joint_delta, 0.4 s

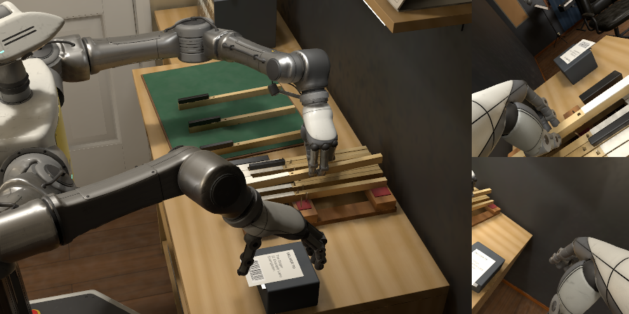R joints 48 128 -35 123 110 -54 25, 471 -513 287, 0 0 -100, 100 0 0, 104, tips 9 -10 133, 25 112 135, 7 113 135, -11 113 131. L joints 85 27 -60 79 100 -66 -24, 677 -108 119, 1 -2 -100, 0 100 -3, 7, tips 16 -38 134, 25 -62 136, 7 -62 135, -11 -47 60. Torso joints 592. Base. Camera 228 -1284 1152, 17 76 -63, 97 -23 -1

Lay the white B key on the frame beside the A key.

R500500501501500500501500 L514435497421483509482493t501484494i499508497m499507497r500500500 B500500500
